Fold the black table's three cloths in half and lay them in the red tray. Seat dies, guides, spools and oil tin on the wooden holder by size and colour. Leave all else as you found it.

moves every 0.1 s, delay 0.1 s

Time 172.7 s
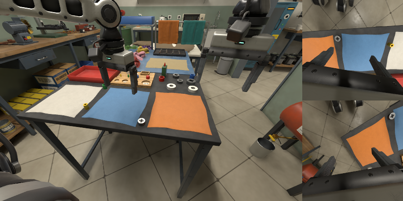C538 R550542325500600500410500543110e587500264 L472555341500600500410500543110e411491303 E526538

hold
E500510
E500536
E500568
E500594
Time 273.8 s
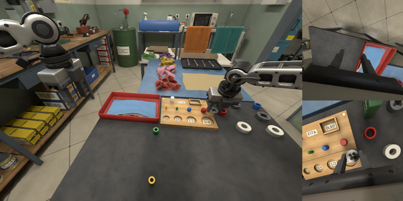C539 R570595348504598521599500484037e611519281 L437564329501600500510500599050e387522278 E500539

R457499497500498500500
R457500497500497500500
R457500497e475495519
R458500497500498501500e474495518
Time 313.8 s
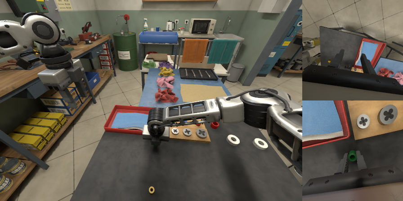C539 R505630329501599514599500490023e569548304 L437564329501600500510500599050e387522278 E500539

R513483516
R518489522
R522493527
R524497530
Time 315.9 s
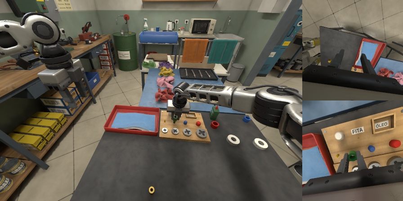C539 R534625364501599514599500489023e576546303 L437564329501600500510500599050e387522278 E500539

R499504499
R500504500
R500504500
R500504500
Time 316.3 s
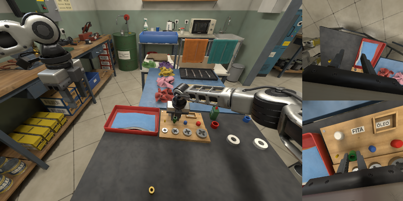C539 R534627364501599514599500489023e576547303 L437564329501600500510500599050e387522278 E500539

R500504500
R500504500
R500504500
R500504500
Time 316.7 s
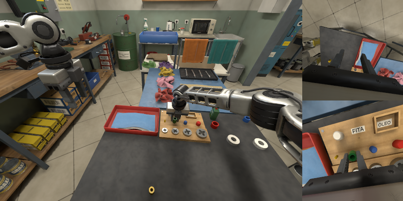C539 R534629364501599514599500489023e575548303 L437564329501600500510500599050e387522278 E500539

R500504500
R500503500
R500502500
R500502500
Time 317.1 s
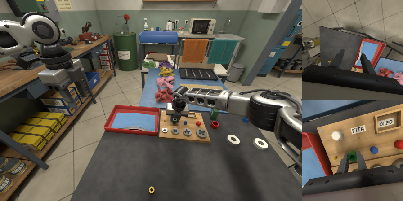C539 R534630364501599514599500489023e575549303 L437564329501600500510500599050e387522278 E500539

R500502500
hold
hold
R500501500500500500513
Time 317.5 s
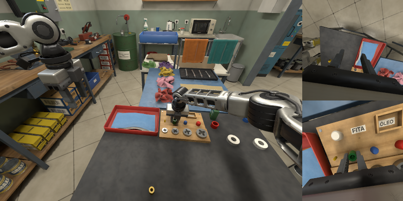C539 R534631364501599514599500489023e574550303 L437564329501600500510500599050e387522278 E500539

hold
hold
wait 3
R500496500
R500492500
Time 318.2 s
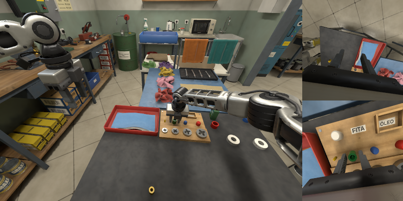C539 R534631363501599514599500489036e574550303 L437564329501600500510500599050e387522278 E500539

R500487499
R499484496
R496483489
R492485481
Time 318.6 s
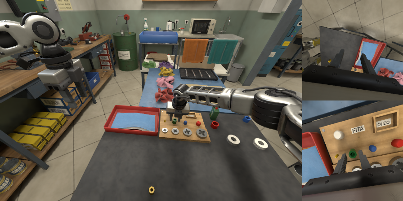C539 R534626363501599514599500489036e577547303 L437564329501600500510500599050e387522278 E500539

R489491473499500500500
R486496466e510491498
R484499462498500500500
R484501460
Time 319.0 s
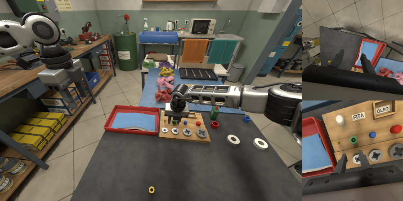C539 R529621352501599514599500489036e582543302 L437564329501600500510500599050e387522278 E500539

R484502459498500500500
R483502460
R483502460498500500500
R483502459
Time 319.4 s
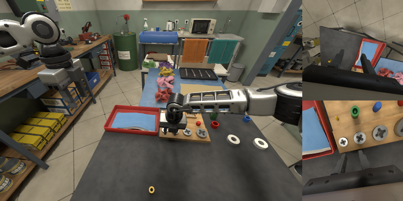C539 R522622334501599512599500489036e584542301 L437564329501600500510500599050e387522278 E500539

R484502459498500500500
R483503460
R483503460498499500500e491504503
R484502460e488502504
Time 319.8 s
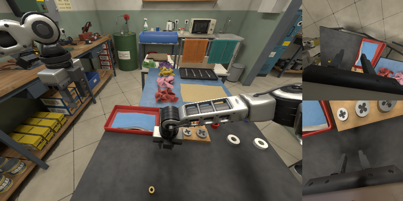C539 R515623316501600510599500489036e581544302 L437564329501600500510500599050e387522278 E500539

R483501460498500501500
R483502459
R483502460498500500500
R484502461
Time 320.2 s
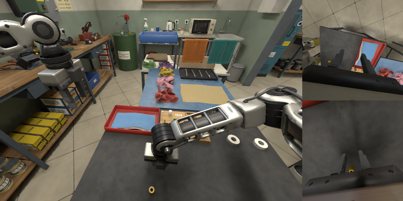C539 R508624299501600507599500490036e576547303 L437564329501600500510500599050e387522278 E500539

R486504466499500500500
R489507472499500500500
R493511482
R496514491
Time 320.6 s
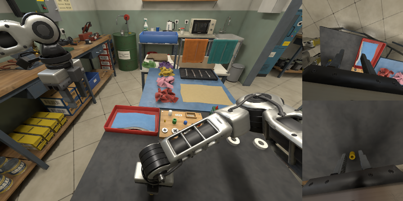C539 R502625284501600506599500490036e567552304 L437564329501600500510500599050e387522278 E500539

R498515497
R500514499e498505499
R500510500
R500506501
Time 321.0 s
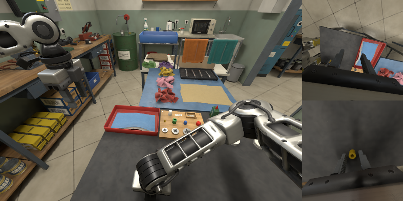C539 R501632281501600505599500490036e565556303 L437564329501600500510500599050e387522278 E500539

R500503500
R500501500
hold
hold
R500500500500500500464
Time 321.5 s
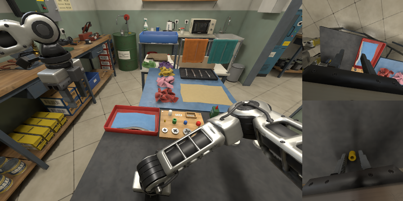C539 R501633281501600505599500490036e565557303 L437564329501600500510500599050e387522278 E500539

hold
hold
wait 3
R500496500
R500491500
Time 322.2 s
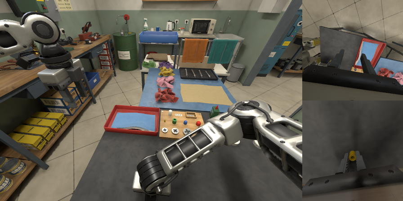C539 R501633281501600505599500490019e565557303 L437564329501600500510500599050e387522278 E500539

R500485502
R501480504
R503479510
R504481517
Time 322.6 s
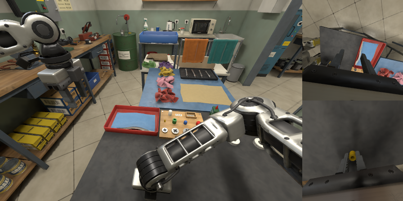C539 R501627282501600506599500490019e566554304 L437564329501600500510500599050e387522278 E500539

R506486527
R509492535
R510496540e515487499
R510499543e513489499
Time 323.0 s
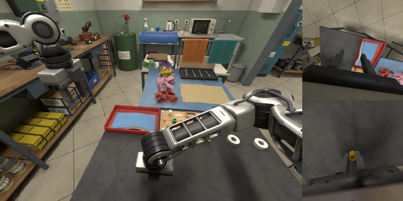C539 R503621293501600505599500490019e571548304 L437564329501600500510500599050e387522278 E500539

R510500544e509492499
R510500543
R510499543
R510500543
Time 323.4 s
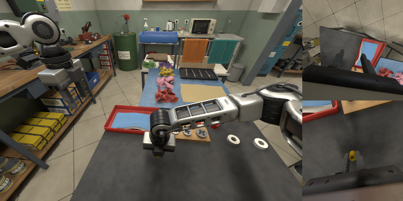C539 R508621312501600505599500490019e576544303 L437564329501600500510500599050e387522278 E500539

R510500543
R510500543
R510500543
R510500543
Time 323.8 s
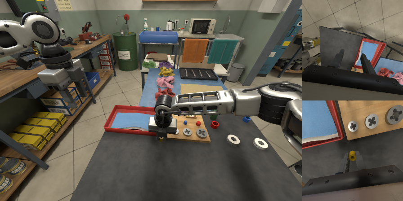C539 R512621331501600505599500490019e576544303 L437564329501600500510500599050e387522278 E500539

R510500543
R510500543
R510501541
R509502537
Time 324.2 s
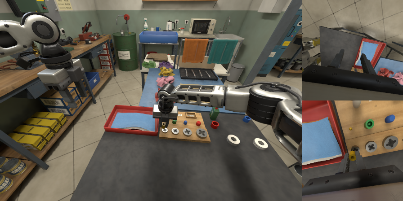C539 R517621350501600505599500490019e571545305 L437564329501600500510500599050e387522278 E500539

R507504530
R505506523
R503506515
R502504508
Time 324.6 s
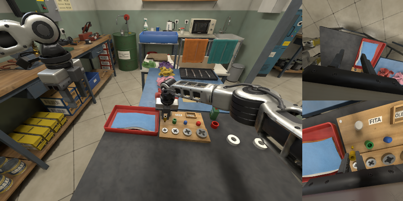C539 R520623363501600505599500490019e562548305 L437564329501600500510500599050e387522278 E500539

R501502503
hold
R500500500
hold
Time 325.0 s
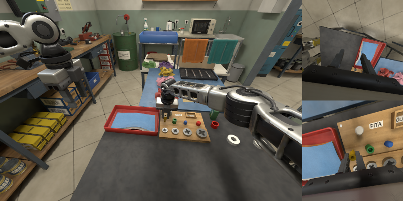C539 R520624365501600505599500490019e560549305 L437564329501600500510500599050e387522278 E500539

hold
R500501500
R500503500
R500504500
R501504500
R500504500
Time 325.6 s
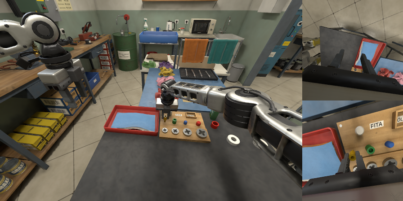C539 R520625365501600505599500490019e559549305 L437564329501600500510500599050e387522278 E500539

R500504500
R500504500
R500504500
R500504500
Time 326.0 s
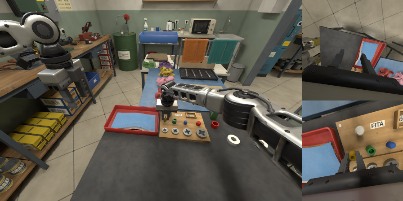C539 R520627365501600505599500490019e558550305 L437564329501600500510500599050e387522278 E500539

R500504500
R500504500
R500504500
R500504500
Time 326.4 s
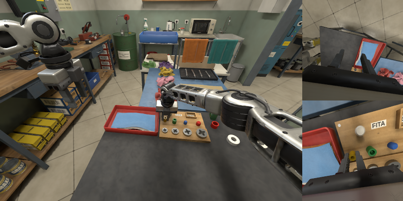C539 R520629365501600505599500490019e558551305 L437564329501600500510500599050e387522278 E500539

R500504500
R500503500
R500502500
R500502500
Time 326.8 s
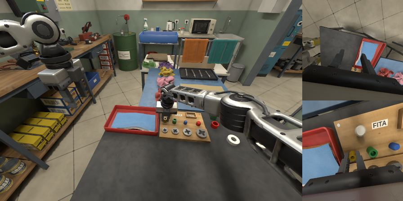C539 R520630365501600505599500490019e557552305 L437564329501600500510500599050e387522278 E500539

hold
hold
R500500500500500500513
hold
